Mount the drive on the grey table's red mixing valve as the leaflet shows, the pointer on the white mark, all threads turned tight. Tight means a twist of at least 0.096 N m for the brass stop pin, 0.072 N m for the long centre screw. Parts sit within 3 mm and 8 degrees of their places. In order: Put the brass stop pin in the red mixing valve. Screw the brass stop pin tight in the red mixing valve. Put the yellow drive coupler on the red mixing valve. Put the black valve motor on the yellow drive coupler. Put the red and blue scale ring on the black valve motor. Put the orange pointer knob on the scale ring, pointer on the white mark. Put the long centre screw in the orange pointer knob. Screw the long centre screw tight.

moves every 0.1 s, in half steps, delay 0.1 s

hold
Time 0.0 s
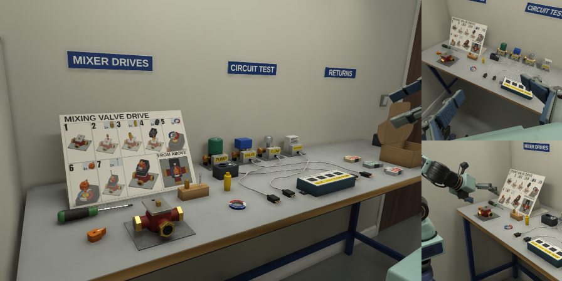C514 R614518426438557554543467584138e627445313

Re507504496
Re517508489
hold
hold
hold
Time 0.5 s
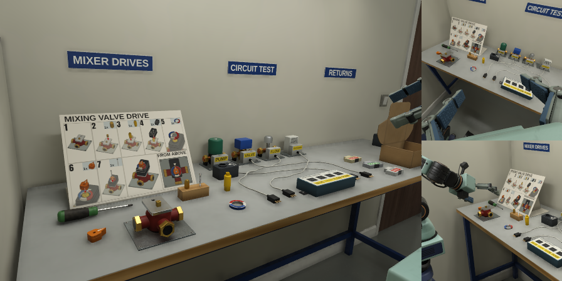C514 R614518426438557554543467584138e629446312

hold
B508500500
B523499500
B538499500
B545499500
B543499500
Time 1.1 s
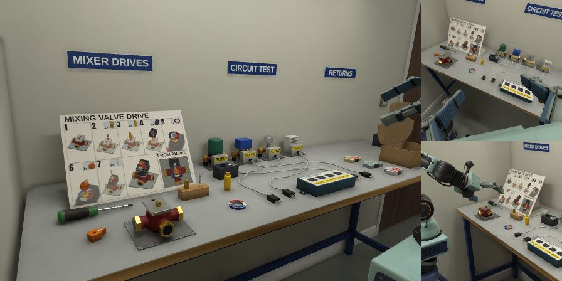C514 R609518433438556554543467584138e624446319

B531499500
B514499500
hold
hold
hold
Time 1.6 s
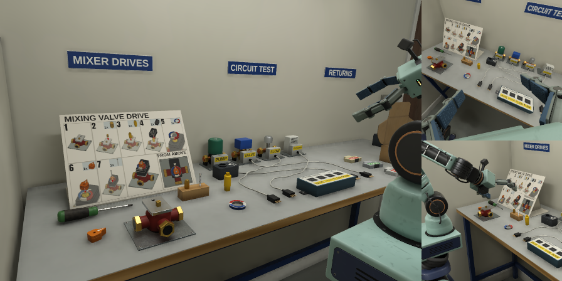C514 R602518446438557554543467584138e617446331

hold
hold
hold
R476504503496486498460
R449508508492468495460
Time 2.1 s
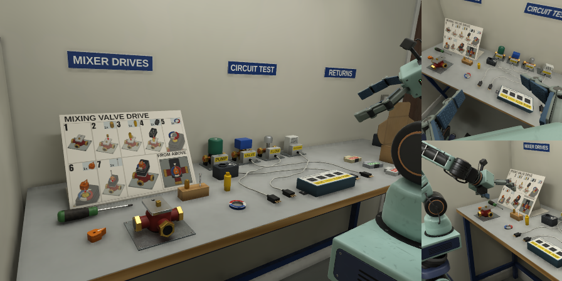C514 R600518445436557551539468586136e618445333

R426512513489450490460
R410514514489434486460
R402516514488426481460
R404516515490426480460
R405516514495426480460
